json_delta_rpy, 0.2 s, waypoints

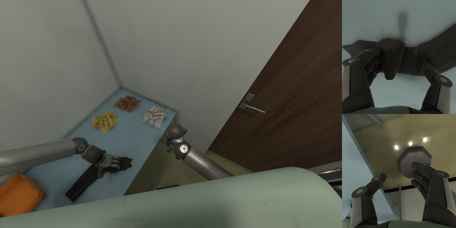R 370 -66 944, 0 0 -100, -73 -68 0, 57, tips 0 -38 145, 23 36 147, 0 36 147, -23 36 147. L 378 339 820, 0 -2 -100, 2 100 -2, 86, tips 0 55 144, 23 -48 146, 0 -49 146, -23 -46 146. Base. Head -9 54. Camera 126 -9 1657, 57 -9 -81, -15 -99 0

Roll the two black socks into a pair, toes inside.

{"right": {"position": {"x": -0.1, "y": 0.1, "z": -0.1}, "thumb": {"thumb_x": 0.0, "thumb_y": 0.3, "thumb_z": 0.0}, "index": {"index_x": 0.0, "index_y": 0.8, "index_z": 0.0}, "middle": {"middle_x": 0.0, "middle_y": 0.4, "middle_z": 0.0}, "ring": {"ring_x": 0.0, "ring_y": 0.4, "ring_z": 0.0}}, "left": {"position": {"x": 0.2, "y": -3.1, "z": -2.0}, "rotation": {"roll": 0.3, "pitch": 0.0, "yaw": 0.1}, "grip": 0.73, "thumb": {"thumb_x": 0.0, "thumb_y": 4.0, "thumb_z": 0.0}, "index": {"index_x": 0.0, "index_y": -5.0, "index_z": 0.0}, "middle": {"middle_x": 0.0, "middle_y": 0.0, "middle_z": 1.0}, "ring": {"ring_x": 0.0, "ring_y": -4.0, "ring_z": 0.0}}}
